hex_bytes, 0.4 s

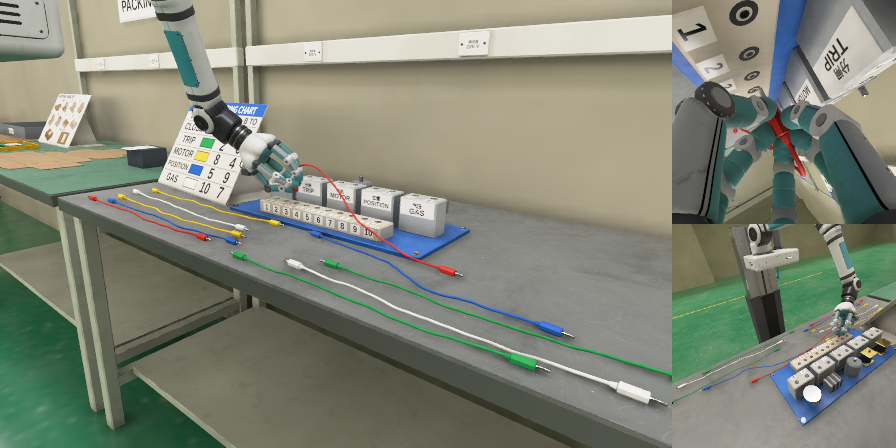R -94 204 1031, 80 59 -13, 58 -81 -7, 13, tips 0 -24 145, 10 -4 147, 6 7 145, -6 8 145, -11 -4 146. Camera 302, 0 29 96, 100 -2 0

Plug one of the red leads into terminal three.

7F47EC809800800800E84800800800800800800800800800800800800800800800
